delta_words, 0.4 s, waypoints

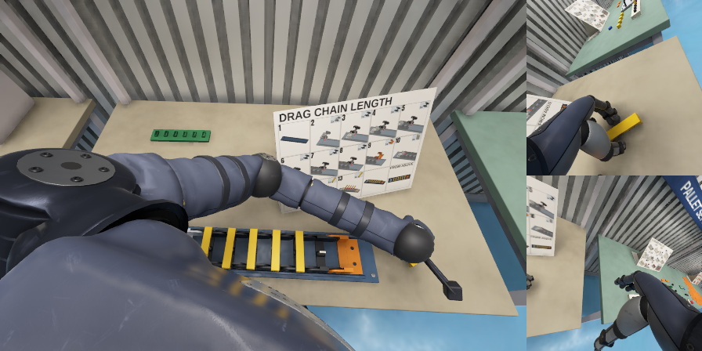R 582 329 19, 0 100 0, 55 0 84, 96, tips 15 -12 123, 21 106 124, 4 106 125, -13 107 122, -28 104 102. L 372 621 146, 0 100 0, -88 0 -48, 36, tips 14 -21 125, 24 -72 126, 6 -72 125, -10 -40 66, -21 -39 59. Base. Camera 640, 0 86 51, 100 0 0

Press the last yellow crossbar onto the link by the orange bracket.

R right 0t500500500 L right 0 close 14t500492500i500507500m500506500l499500500 B500500500
